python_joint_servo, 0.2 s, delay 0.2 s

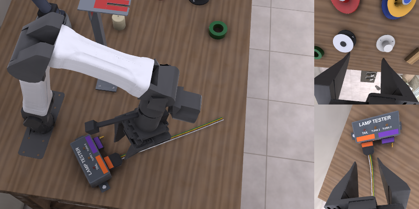R joints 2 13 102 78 104 -37, 305 -356 93, -20 -24 -95, -67 75 -5, 49. L joints 1 21 79 77 90 -2, 396 296 120, 5 0 -100, 4 100 0, 75. Camera 447 -638 975, -9 42 -90, 98 20 0
right.servo_j([0.042, 0.227, 1.778, 1.356, 1.807, -0.653])
right.gripper.move(0.049)
left.servo_j([0.014, 0.368, 1.383, 1.338, 1.569, -0.026])
left.gripper.move(0.075)

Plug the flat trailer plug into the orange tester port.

right.servo_j([0.061, 0.243, 1.697, 1.432, 1.805, -0.634])
